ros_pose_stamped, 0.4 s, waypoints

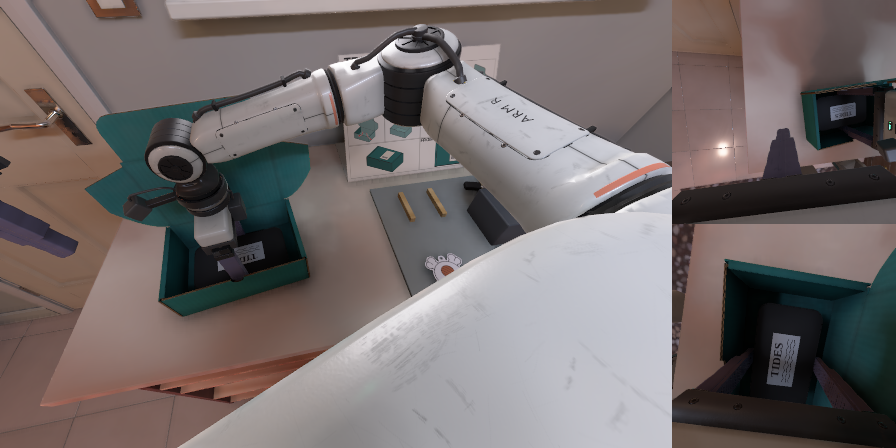R 467 -8 890, 3 -1 -100, 98 -21 3, 107. L 523 209 1020, -4 -21 -98, -20 -96 21, 0. Base. Head -31 52. Camera 135 -39 1333, 53 -32 -78, -51 -86 0
right_pose: {position: {x: 0.4671, y: -0.0082, z: 0.8901}, orientation: {x: 0.777, y: 0.629, z: 0.008, w: 0.013}}
right_gripper: {position: 0.1071}
left_pose: {position: {x: 0.5227, y: 0.2093, z: 1.0198}, orientation: {x: 0.989, y: -0.100, z: -0.010, w: 0.106}}
left_gripper: {position: 0.0000}
base: {forward: 0.0000, left: 0.0000, turn_left: 0.000}
head: {pan: -0.539, tilt: 0.899}

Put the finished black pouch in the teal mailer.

right_pose: {position: {x: 0.4672, y: -0.0082, z: 0.8898}, orientation: {x: 0.777, y: 0.629, z: 0.007, w: 0.009}}
right_gripper: {position: 0.1221}
left_pose: {position: {x: 0.5227, y: 0.2096, z: 1.0200}, orientation: {x: 0.989, y: -0.100, z: -0.010, w: 0.106}}
